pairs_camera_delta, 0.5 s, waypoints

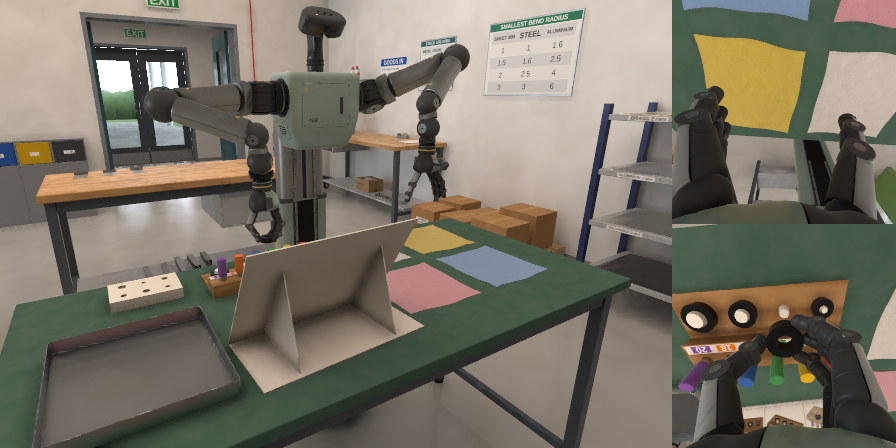R -217 37 1295, 3 95 31, 86 -18 47, 39, tips 0 -28 145, 23 17 147, 0 29 146, -23 16 146. L 313 -103 1470, 0 95 30, -86 16 -49, 126, tips 0 76 145, 23 -74 147, 0 -74 147, -23 -74 147. Base. Camera 537, 0 -95 -30

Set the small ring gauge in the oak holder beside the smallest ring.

R: position x=+1 y=+28 z=+15 rotation rx=+0.0 ry=+0.0 rz=-0.1 grip=-15 thumb thumb_x=+0 thumb_y=+11 thumb_z=-3 index index_x=+0 index_y=-5 index_z=-2 middle middle_x=+0 middle_y=-5 middle_z=-1 ring ring_x=+0 ring_y=-4 ring_z=-2 | L: position x=+0 y=+0 z=+0 | base forward=+0 left=+0 turn_left=+0.0
